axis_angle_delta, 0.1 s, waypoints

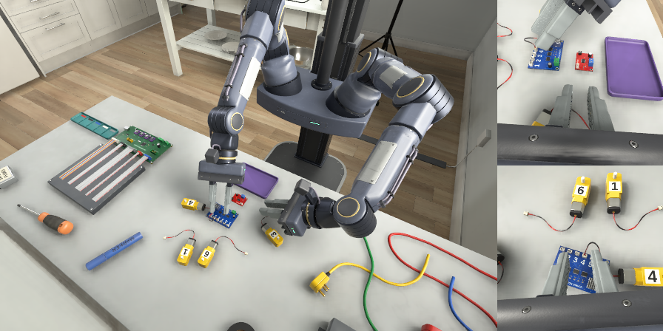R 719 1 40, 59 26 -76, 40 -92 0, 26. L 653 106 39, 2 -85 -53, -100 -2 0, 18. Camera 989 257 610, -57 -35 -74, -52 85 -1

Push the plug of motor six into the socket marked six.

right position: 0.0 0.1 -0.6; rotation: 0.53 -0.82 0.22 0.1; gripper: 1.6
left position: 0.0 0.0 0.0; rotation: 0.94 -0.22 -0.26 0.4
